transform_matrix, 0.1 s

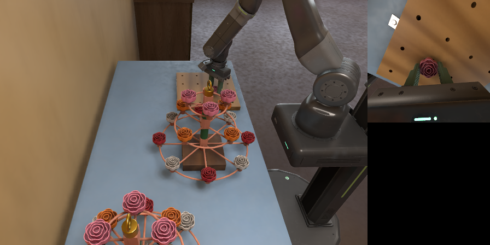R 379 -294 41, 0 0 -100, 63 -78 -1, 39. Base. Camera 571 662 727, -4 -73 -68, -100 4 2
matrix: 0.780 0.626 -0.004 0.379 0.626 -0.780 0.004 -0.294 -0.001 -0.006 -1.000 0.041; gripper: 0.039
base: 0.000 0.000 0.000

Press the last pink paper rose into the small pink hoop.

matrix: 0.780 0.626 -0.004 0.380 0.626 -0.780 0.004 -0.293 -0.001 -0.006 -1.000 0.063; gripper: 0.038
